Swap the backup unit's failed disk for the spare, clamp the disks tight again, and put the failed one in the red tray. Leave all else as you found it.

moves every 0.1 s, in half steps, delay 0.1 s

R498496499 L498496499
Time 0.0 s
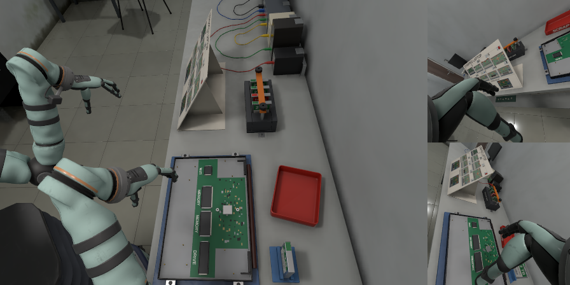C554 R453627311500600500577500564081t513490603i518589604m503590605e458622237 L402628385500600500423500436080t513510603i518411604m503410605e363643336

L510492502500510500500e499496517
L533486505500526500500e495490542
L556480511500542500500e491480572
L573472513501556498500e480468602
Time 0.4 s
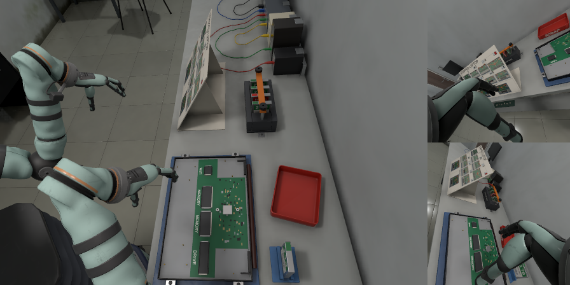C554 R453627311500600500577500564081t513490603i518589604m503590605e458622237 L407626385499600500415499447080t513510603i518411604m503410605e363642340

L581468513499562497500e478452612
L583468514499564497500e487434603
L583468515499564497500e504422578
L581468515499562497500e531414546
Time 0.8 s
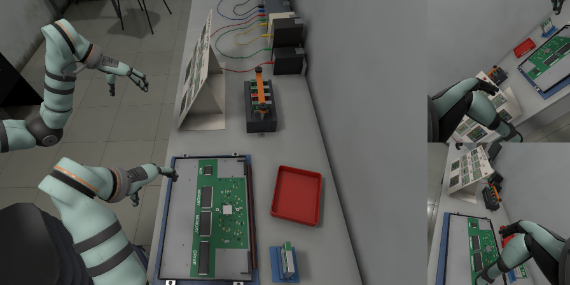C554 R453627311500600500577500564081t513490603i518589604m503590605e459622237 L426620389498600500400499491080t513510603i518411604m503410605e361631362

R497498497 L571472513500554496500
L555478508500542496500
L535482504502528496500
L519486501501518498500
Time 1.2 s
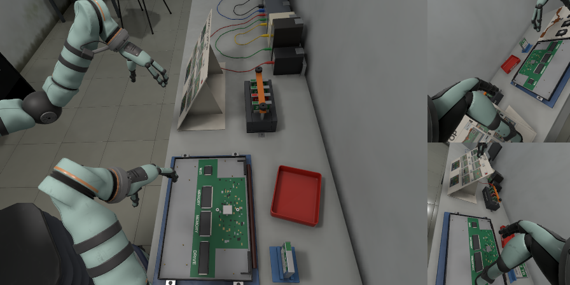C554 R453627311500600500577500564081t513490603i518589604m503590605e459622237 L440615392499600500404499528080t513510603i518411604m503410605e368613368

L508492501501510498500
hold
L499496497
hold
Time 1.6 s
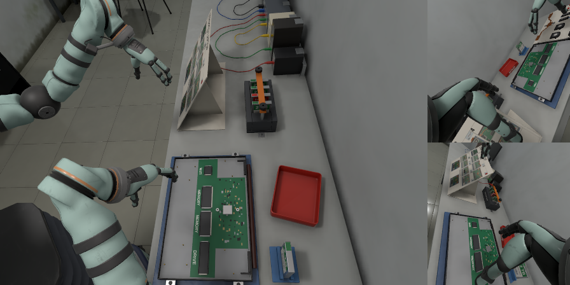C554 R453627311500600500577500564081t513490603i518589604m503590605e459622237 L443615392500600500406500534080t513510603i518411604m503410605e370608369

hold
L496496498
hold
L494494498
L494494498
hold
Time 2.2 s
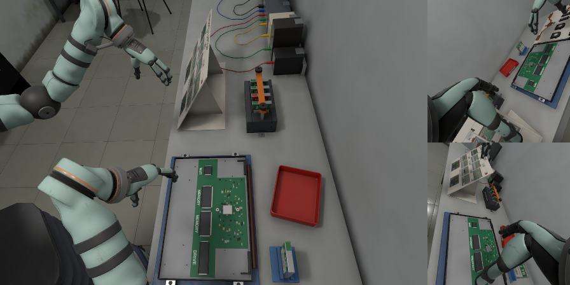C554 R453627311500600500577500564081t513490603i518589604m503590605e459622237 L443614392500600500406500534080t513510603i518411604m503410605e370609368

L496496498
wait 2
B501502498
B504507495
B508513490
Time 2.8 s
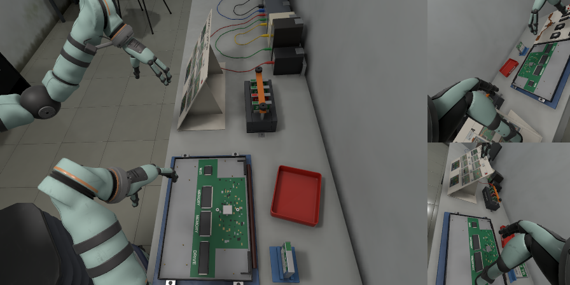C554 R453627311500600500577500564081t513490603i518589604m503590605e459622237 L443614392500600500406500534080t513510603i518411604m503410605e370609369

B511519485
B514525481
B518531478
B521536474
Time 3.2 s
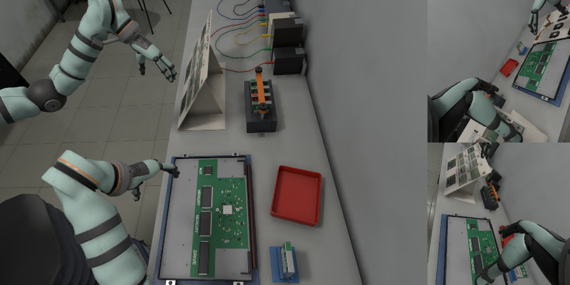C554 R453627315500600500579500561081t513490603i518589604m503590605e456622242 L447614396500600500407500538080t513510603i518411604m503410605e373608377

B524540470
B527544466
B529548463
B531551461
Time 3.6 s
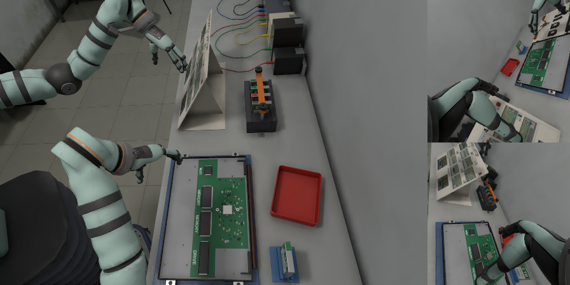C554 R454627325500600500585500553081t513490603i518589604m503590605e450622252 L455614407500600500411500546080t513510603i518411604m503410605e380608394

B533554459
B535556457
B536558456
B537559455
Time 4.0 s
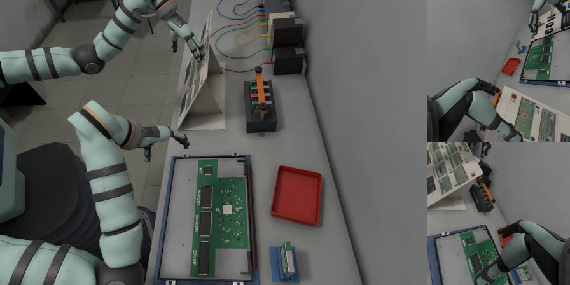C554 R457627339500600500591500542081t513490603i518589604m503590605e444622266 L468614420500600500418500557080t513510603i518411604m503410605e393608416

B537560454
B537560454
B537560454
B536559455
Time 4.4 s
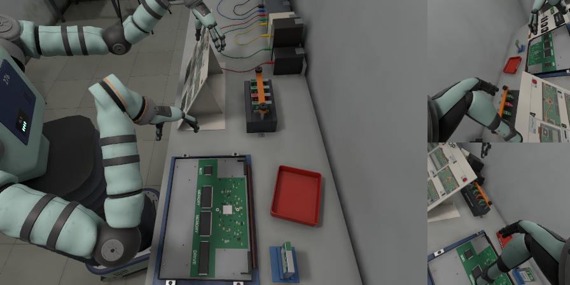C554 R463627354500600500596500529081t513490603i518589604m503590605e439622283 L485614432500600500427500568080t513510603i518411604m503410605e410608439

B535557457
B534554458
B532552460
B530549463
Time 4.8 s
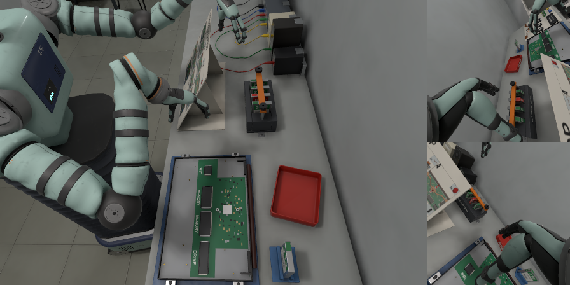C554 R470627367500600500599500515081t513490603i518589604m503590605e437622300 L503614442500600500437500578080t513510603i518411604m503410605e429608458

B527545466
B525541468
B522536472
B519532476
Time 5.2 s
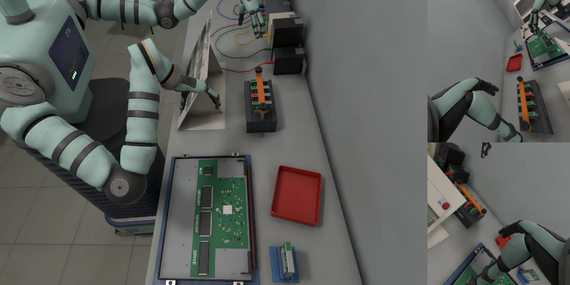C554 R477627376500600500600500504081t513490603i518589604m503590605e437622313 L518614447500600500446500584080t513510603i518411604m503410605e446609472

B516527480
B512521484
B509515489
B505509493
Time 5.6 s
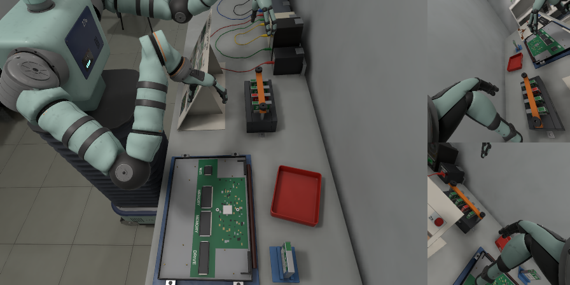C554 R482627382500600500600500498081t513490603i518589604m503590605e437622321 L527614450500600500451500587080t513510603i518411604m503410605e457609479

hold
hold
hold
hold
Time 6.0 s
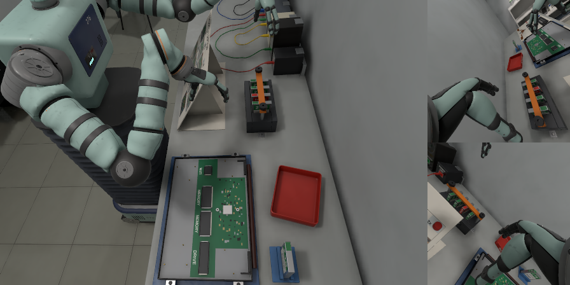C554 R482627382500600500600500497081t513490603i518589604m503590605e437622323 L529614449500600500452500588080t513510603i518411604m503410605e459609480

hold
hold
hold
hold
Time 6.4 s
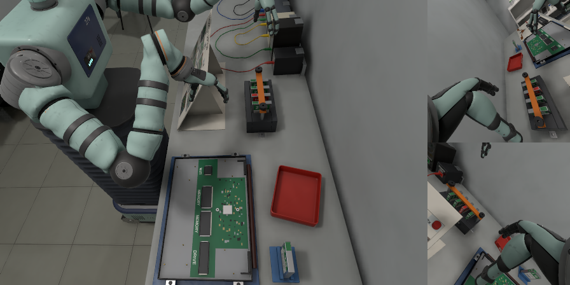C554 R483627382500600500600500497081t513490603i518589604m503590605e437622323 L529614449500600500452500588080t513510603i518411604m503410605e459609480

hold
hold
Ri501500500
Rm501500500
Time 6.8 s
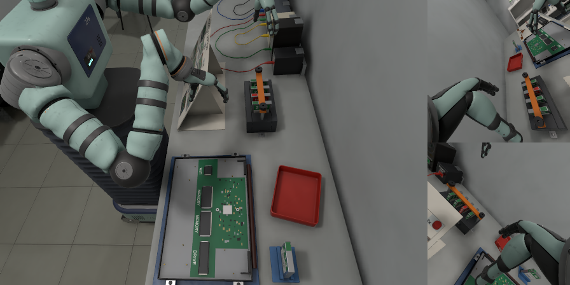C554 R482627382500600500600500497081t513490603i518589604m503590605e437622323 L529614449500600500452500588080t513510603i518411604m503410605e459609480

Ri502500500m502500500
hold
hold
hold
hold
hold
hold
Li501500500
Lm501500500
Li502500500m502500500
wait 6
L498490495499502497500
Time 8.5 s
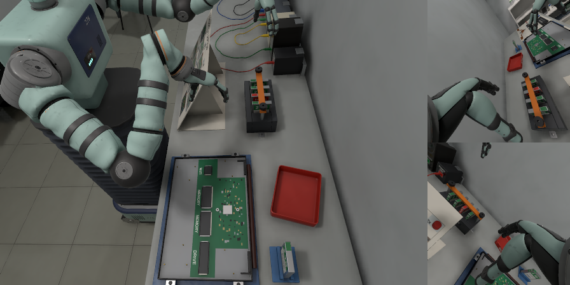C554 R482627382500600500600500497081t513490603i520589604m505590605e437622323 L529614449500600500452500588080t513510603i520411604m505410605e459609480

L498482484500504494500e504488510
L498478473500508489500e506482522
L498478464500510489500e504478526
L494484458500512489500e505474530
